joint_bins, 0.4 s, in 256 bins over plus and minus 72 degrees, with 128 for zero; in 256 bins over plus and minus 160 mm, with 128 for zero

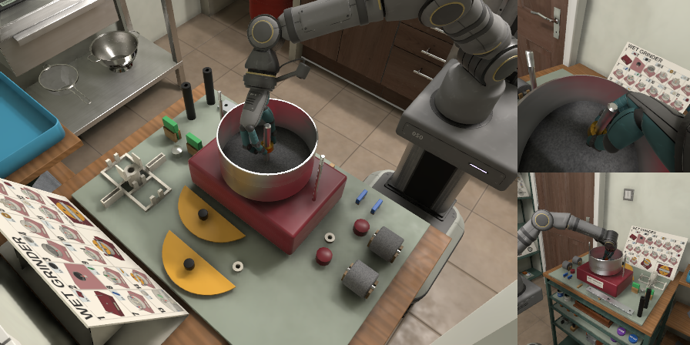R joints 27 41 -23 72 61 67 -60, 530 -245 181, -2 38 -92, 100 1 -2, 21, tips 13 16 105, 18 50 106, 4 50 105. Torso joints 533. Base. Camera 950 93 828, -45 -38 -81, -65 76 0

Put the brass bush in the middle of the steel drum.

129 131 130 130 130 125 124 20 128 128 128 128 128 128 128 128 128 128 128 128 128
